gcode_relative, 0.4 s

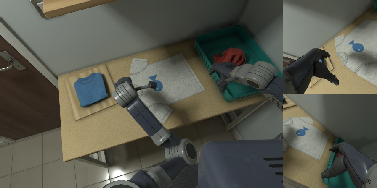R 437 -256 1004, 1 1 -100, 100 2 1, 87, tips 15 -1 126, 21 98 126, 4 102 125, -12 99 122, -28 100 105. L 505 129 985, 0 0 -100, -100 -2 0, 88, tips 15 3 125, 21 -98 126, 4 -102 125, -12 -100 122, -28 -100 104. Base. Camera 118 116 1687, 46 -4 -88, -26 -96 -9

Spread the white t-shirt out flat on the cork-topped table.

T1 G91 G1 X19.6 Y-0.4 Z-45.0 A0.1 B-0.7 C0.9 S78.6
T1 M100 (thumb) 0.2 5.7 -0.1
T1 M100 (index) -0.1 -4.4 -0.5
T1 M100 (middle) 0.1 -5.1 0.0
T1 M100 (ring) 0.1 -5.1 0.0
T1 M100 (little) 0.0 -7.4 2.8
T2 G91 G1 X5.5 Y-12.4 Z-39.8 A0.2 B-0.5 C1.3 S82.7
T2 M100 (thumb) -0.1 -1.2 0.5
T2 M100 (index) -0.1 5.4 0.2
T2 M100 (middle) 0.1 5.1 0.0
T2 M100 (ring) 0.1 5.2 0.0
T2 M100 (little) -0.1 3.7 1.1
